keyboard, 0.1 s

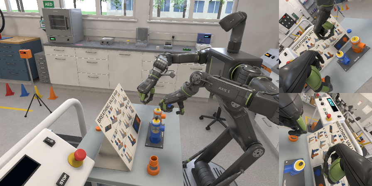R 51 467 858, 0 100 0, -75 0 -66, 0, tips 18 39 104, 21 52 106, 7 45 60, -10 44 54, -22 43 49. L 163 453 738, 2 100 -1, 93 -2 -36, 27, tips 16 -18 106, 17 -76 107, 6 -44 74, -10 -40 66, -22 -39 60. Base. Camera 692, 1 43 90, 100 -3 0

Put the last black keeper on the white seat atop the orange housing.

R> d4 r2 s1 thumb 0 5 -3 index 0 -5 -3 middle 0 0 2 ring 0 -1 2 little 0 -1 2 L> d4 r1 s1 B -1 0 0.1
